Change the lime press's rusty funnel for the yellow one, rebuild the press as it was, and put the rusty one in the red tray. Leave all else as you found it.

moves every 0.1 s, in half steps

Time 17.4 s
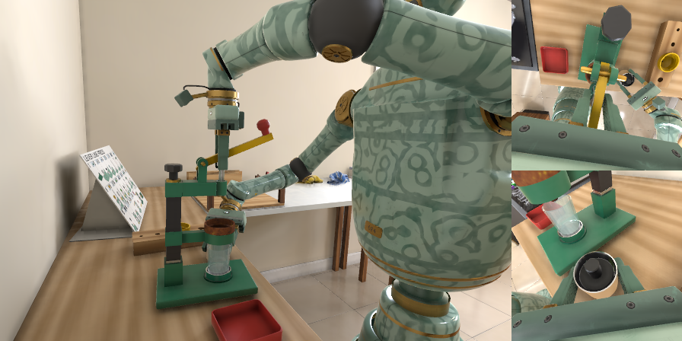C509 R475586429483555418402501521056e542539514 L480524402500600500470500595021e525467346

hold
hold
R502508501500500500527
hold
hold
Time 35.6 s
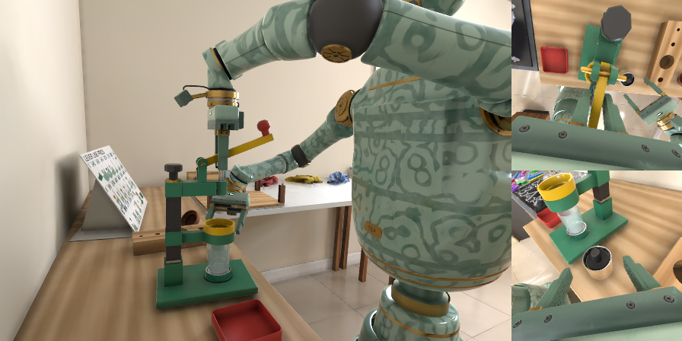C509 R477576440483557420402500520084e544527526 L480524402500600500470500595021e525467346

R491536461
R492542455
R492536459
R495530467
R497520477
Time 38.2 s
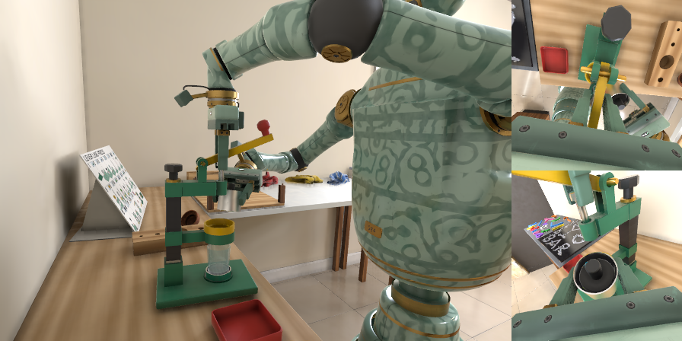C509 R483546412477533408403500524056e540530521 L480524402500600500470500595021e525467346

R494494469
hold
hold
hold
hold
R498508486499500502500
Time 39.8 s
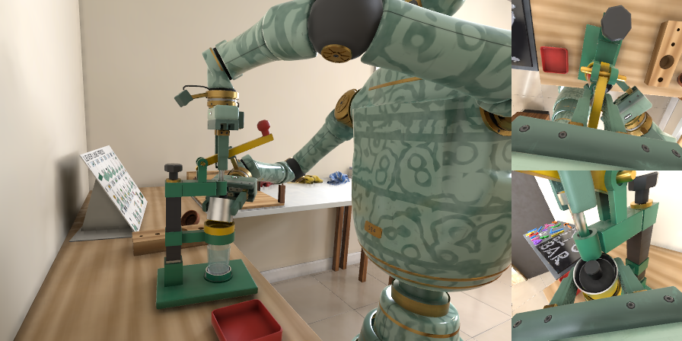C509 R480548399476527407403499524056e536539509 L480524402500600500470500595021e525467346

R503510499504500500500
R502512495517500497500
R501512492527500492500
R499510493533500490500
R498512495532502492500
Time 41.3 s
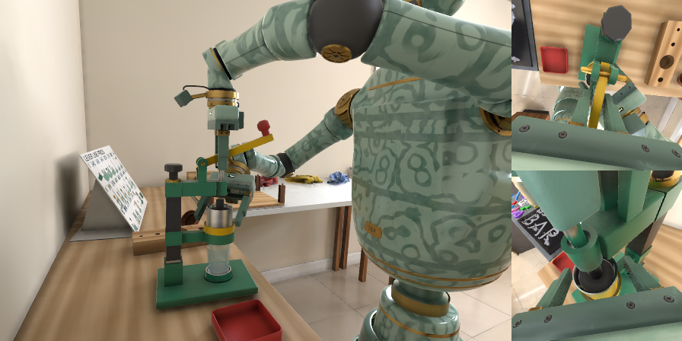C509 R479554397479557420403499524083e525534504 L480524402500600500470500595021e525467346

hold
hold
R502498505
R511494535
R517490571
R509494598500502500500 L502504501
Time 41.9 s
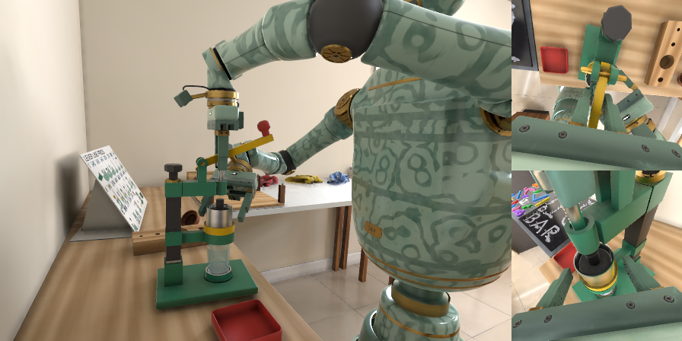C509 R481553405479557421403499525083e528531511 L480524402500600500470500595021e525467346

R494506609503504499500 L502512501
R476516610505508498500 L500516500
R464522606505510498500 L502514501
R459526607506512496500 L503506499
R459528607506512496500
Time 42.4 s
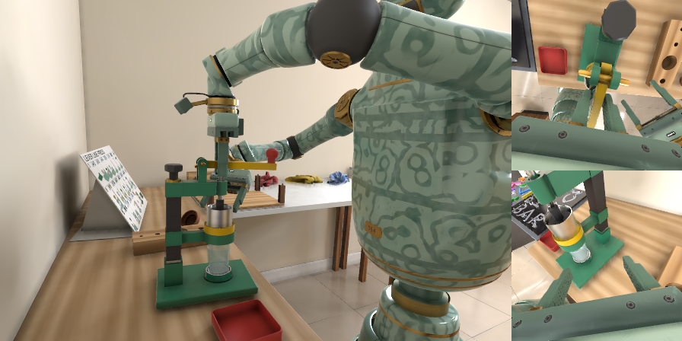C509 R474557434474560425405500532083e538518528 L480527402500600500470500595021e525469346

R460526605505510498500
R458526606505510498500
R458526606508512497500
R459526607508512497500
R460526605505512498500
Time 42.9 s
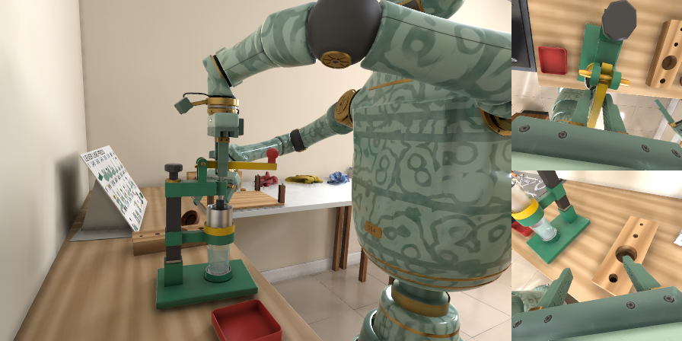C509 R463565462469565431409500541083e543512533 L480527402500600500470500595021e525469345

R459526607505512498500
R459526607508512497500
R459526607508512497500
R461526603506512496500
R462524595505510498500
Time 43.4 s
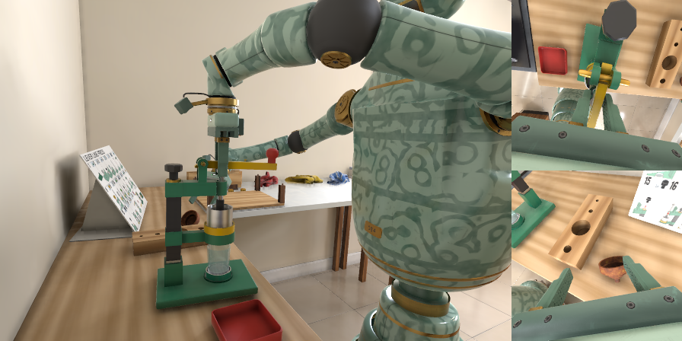C509 R452572491464569438414500550083e542514532 L480527402500600500470500595021e525469345

R477514558504506500500
R494506519503504499500
hold
hold
hold
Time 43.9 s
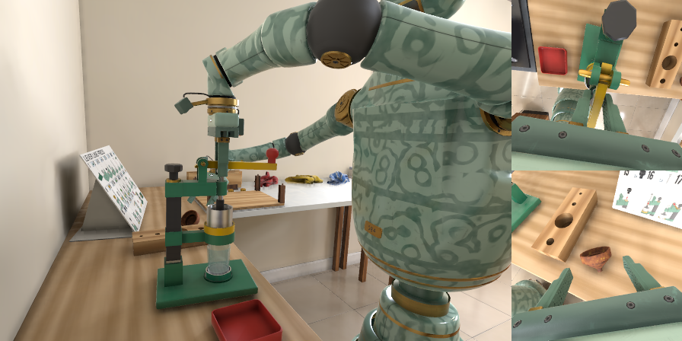C509 R449574498462571440415500553083e540516530 L480527402500600500470500595021e525469345

hold
R500498500 L502500501500500500519
hold
hold
hold
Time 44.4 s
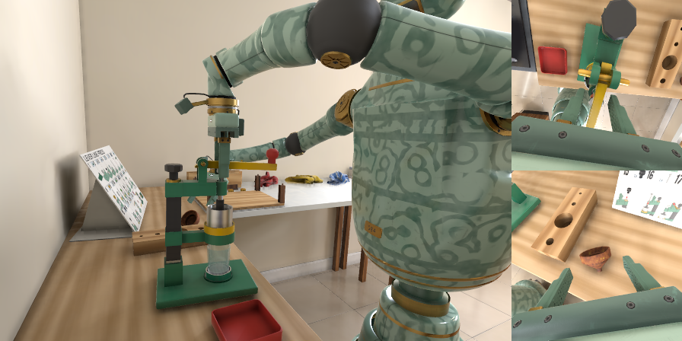C509 R449574498462571440415500553083e540516530 L480528402500600500470500595040e525469346

R496510489500498500500 L500480500
R488528473500496500500 L500442500
R480540461500496500500 L501414498
R477546459 L501404498
R479542464 L500426500
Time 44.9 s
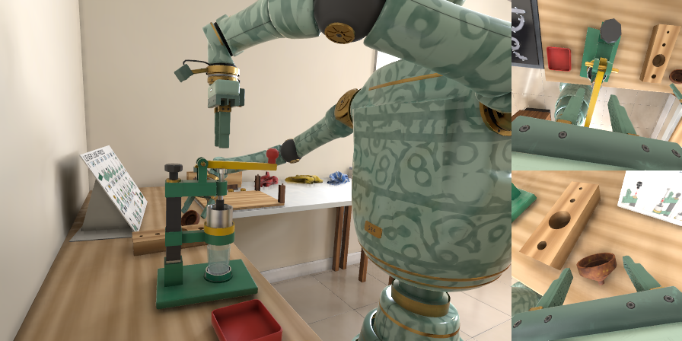C509 R445583490464571439414500551083e535522523 L480510402500600500470500595040e527461347

R485530474 L502466501
R490518483 L502492501
hold
hold
hold
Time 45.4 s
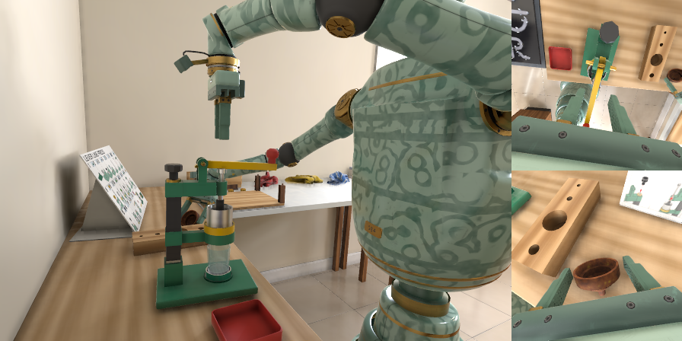C509 R443586487464571439414500551083e532525519 L480508402500600500470500595040e528458348

hold
R500498500500500500493
hold
R502500501500500500493
hold
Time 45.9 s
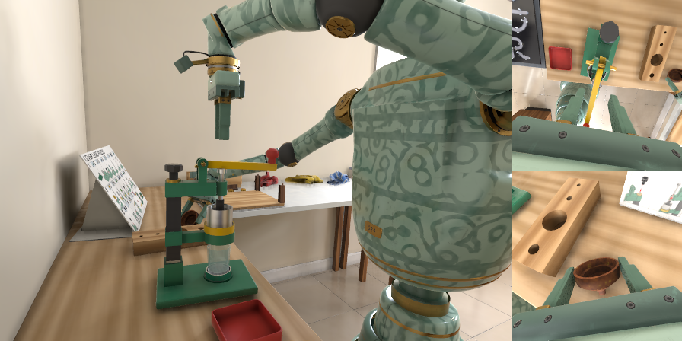C509 R443587487464571439414500551069e532525519 L480508402500600500470500595040e528459348

R501498498500500500493
R501498498
hold
hold
R500498500500500500493
R500498500500500500504e497488507
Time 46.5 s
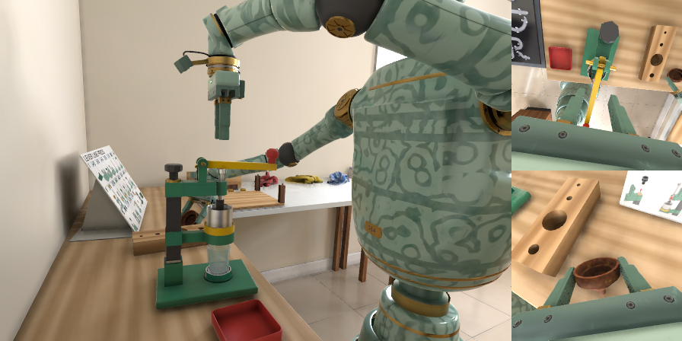C509 R443587487464571439414500551068e532525519 L480508402500600500470500595040e528459348

Re495478511
Re495476511
Re494478508
R502480501
R503450499
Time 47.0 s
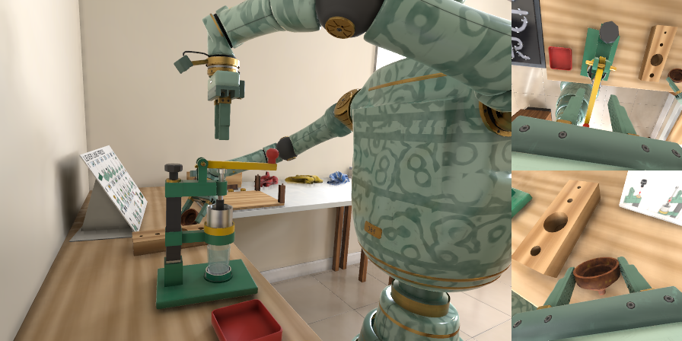C509 R443584487464571439414500551068e531520522 L480508402500600500470500595040e528459348

R514428489502504505500e524450544
R532426468504512511500e544434559 L503498499
R546438455505516513500
R548456451504516515500
R545468452502516514500
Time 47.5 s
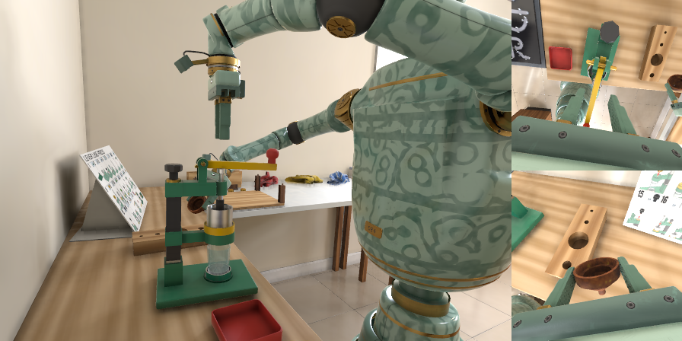C509 R452569479450569448422489561068e540505534 L480508402500600500470500595040e528459348

R545474452501516512500
R547476449500514509500
R549480443500512509500
R553482440499512508500e518516504
R560486428496514505500e516536498
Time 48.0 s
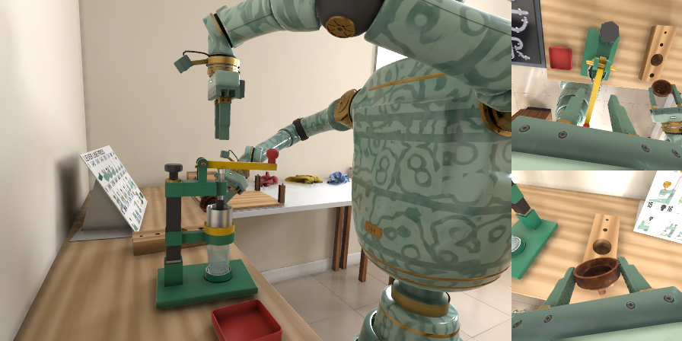C509 R465563464438565456431483571068e545501538 L480508402500600500470500595040e528459348

R566492420494514499500e510552491
R567496414488512497500
R567506412486508492500
R568512410483506488500
R569516408482502486500
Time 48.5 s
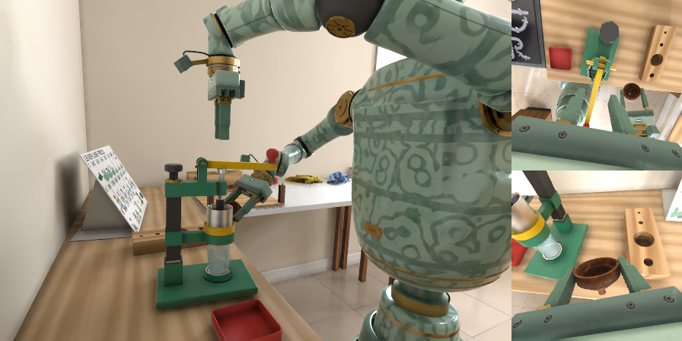C509 R484564440439564454437496578068e547518532 L480508402500600500470500595040e528459348

R569518408480502485500
R567520407481502483500
R563520403483502484500
R557516401486502487500e511586420
R549512399488506488500e513582407
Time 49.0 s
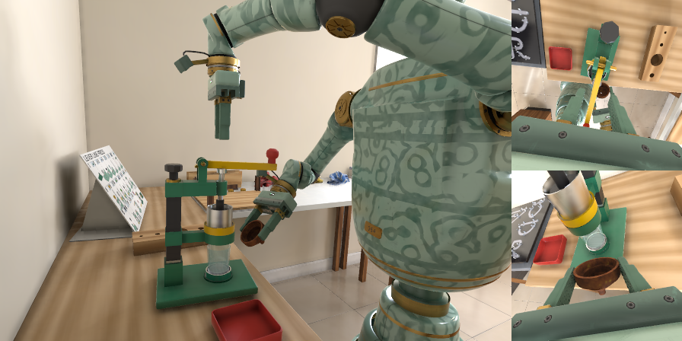C509 R500569415446564446440516579068e550542516 L480508402500600500470500595040e528459348

R540510395491508490500e514582388
R530506393497510492500e514576370
R516502394502514495500e511562356
R499494393509516500500e508546344
R488488394514518502500e503526335
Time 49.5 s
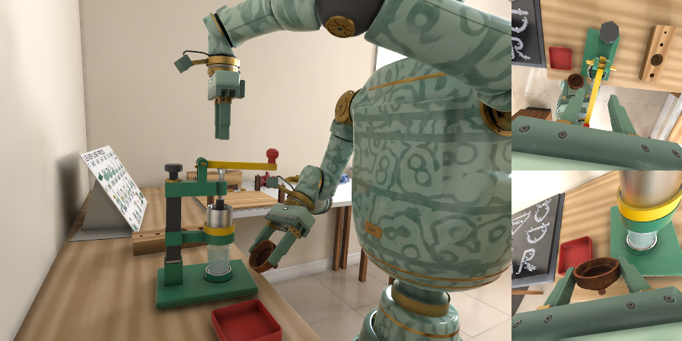C509 R504570386442568454451516586068e553560480 L480508402500600500470500595040e528458348

R480486397518520504500e500508336
R476482402519520506500e496488345
R477482409519518506500e486472365
R482484427514514504500e471466402
R491492461508508501500e478478451
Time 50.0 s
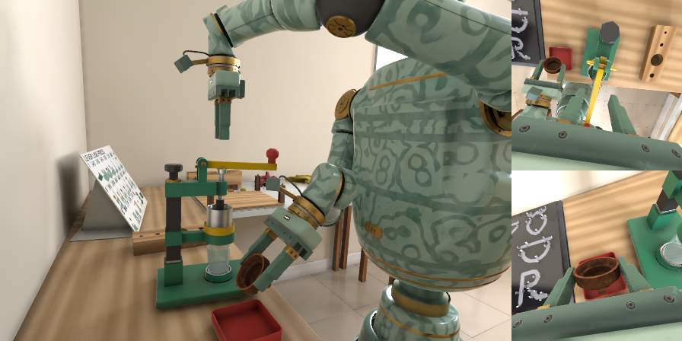C509 R498566362434571475465500594068e550556442 L480508402500600500470500595040e528459348

R497498492502502501500
hold
hold
hold
hold
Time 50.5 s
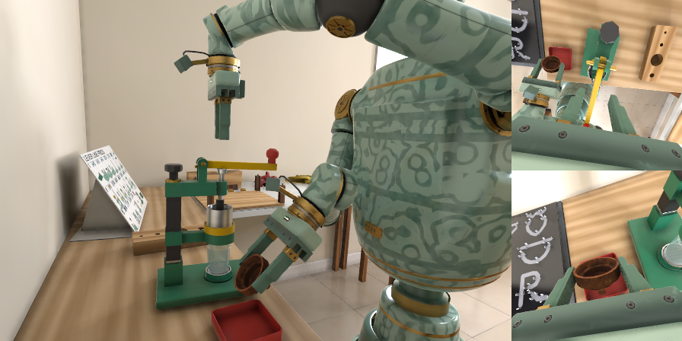C509 R498566362433571476465500594068e549556441 L480508402500600500470500595040e528459348

R500502500
hold
R500500500
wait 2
R488524497
R479550493
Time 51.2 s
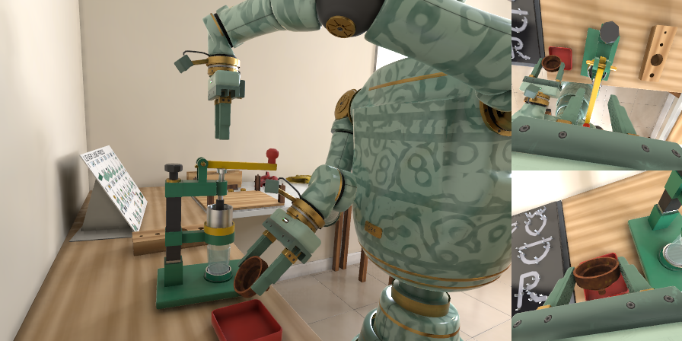C509 R497568362434571476465500594068e548556441 L480508402500600500470500595040e528459348

R478562495
R486562496e482498516
R495554498e487498514
R500540500e494500508
R502528501e498502505
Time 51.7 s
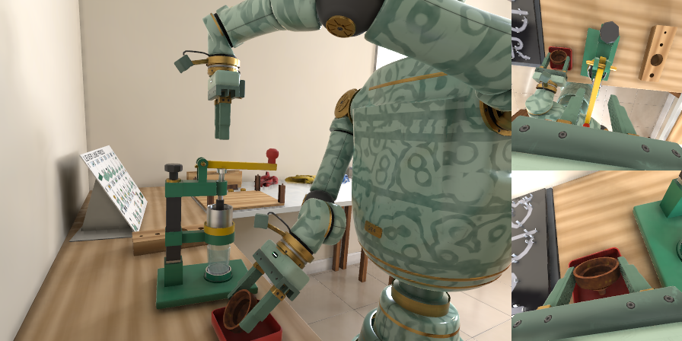C509 R494583361433570476465500594068e545555445 L480508402500600500470500595040e528458348

R501518503
hold
R502506501
hold
hold
R502508501501500498516
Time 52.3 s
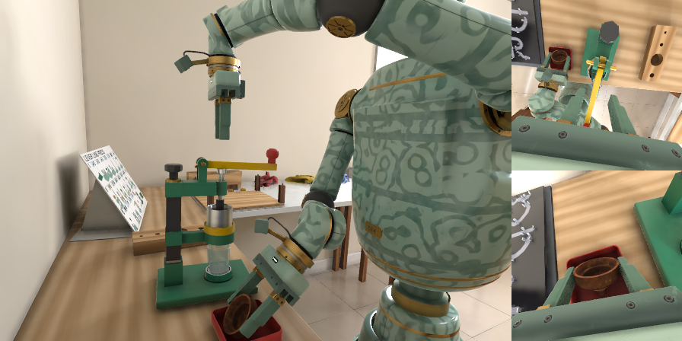C509 R494585361433570475465500594070e545555445 L480508402500600500470500595040e528459348

hold
hold
hold
R508494501
R519468506
